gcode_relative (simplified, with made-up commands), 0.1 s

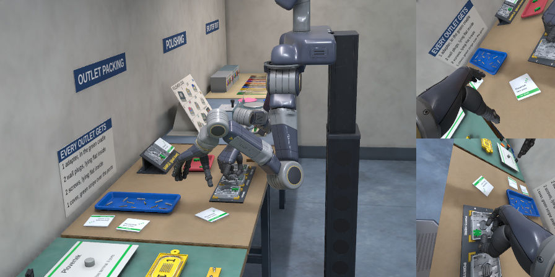R 276 65 59, -8 -8 -99, 50 86 -10, 12, tips 17 28 106, 17 66 108, 6 43 74, -10 40 66, -21 39 59. L 354 360 165, 0 0 -100, -87 50 0, 96, tips 15 12 123, 21 -106 124, 4 -106 125, -13 -107 122, -28 -104 102. Base. Camera -10 1887 756, 20 -94 -28, -98 -19 -4

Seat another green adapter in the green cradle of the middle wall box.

T1 G91 G1 X9.9 Y-12.0 Z-0.3 A0.4 B-0.4 C1.5 S10.5
T1 M100 (thumb) 0.0 0.9 0.0
T1 M100 (index) 0.1 -1.8 -0.9
T2 G91 G1 X-0.1 Y0.3 Z-0.1
